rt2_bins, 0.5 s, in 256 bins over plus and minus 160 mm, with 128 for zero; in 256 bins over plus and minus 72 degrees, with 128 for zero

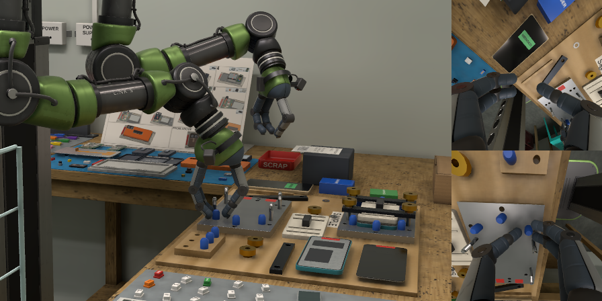R 328 32 39, 0 0 -100, -99 -12 0, 15, tips 0 -17 145, 12 15 147, -12 15 147. L 366 341 129, 0 0 -100, 68 -73 0, 28, tips 0 23 129, 12 -22 130, -12 -22 130. Base. Camera 669 -1224 411, -25 95 -20, 97 26 3

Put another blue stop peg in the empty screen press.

0 131 114 141 128 128 128 219 128 128 128 128 128 128 128 128 128 128 128 128 128 128 128 197 128 128 128 128 128 128 128 128 128 128 128 128
